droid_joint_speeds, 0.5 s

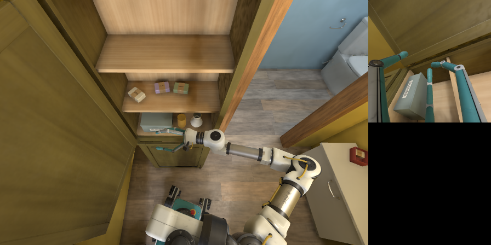R joints 89 33 -106 122 -11 6 142, 369 254 1072, -13 97 -22, 80 23 55, 51, tips 0 -73 200, 10 5 199, -9 6 200. Torso joints 310. Base. Camera 97 15 1817, 45 16 -88, 33 -94 0

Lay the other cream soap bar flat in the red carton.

[0.69, -0.31, -0.11, 0.08, 0.86, -0.43, 0.36, 0.71, 0.000, 0.000, 0.000, 0.000, 0.000, 0.000, 0.000, 0.000, 0.000, -0.001, 0.000, 0.000, 0.000]
